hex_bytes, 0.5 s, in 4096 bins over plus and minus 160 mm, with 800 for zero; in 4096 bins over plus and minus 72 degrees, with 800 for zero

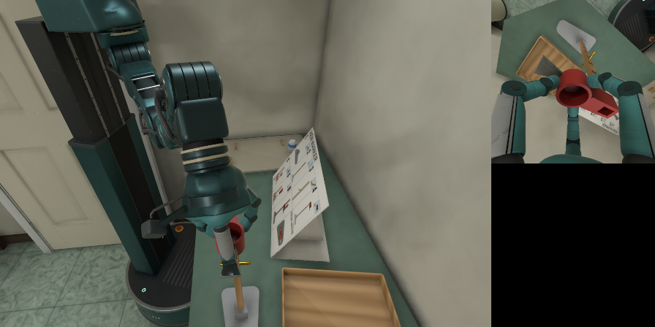R -41 362 277, 10 99 11, -14 -10 99, 43, tips 0 -29 151, 27 15 151, -25 14 151. Base. Camera 1517, -2 61 79, 100 4 0

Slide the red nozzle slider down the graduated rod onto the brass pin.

80C7EF860800800800CF980080080080080080080080080C800800800
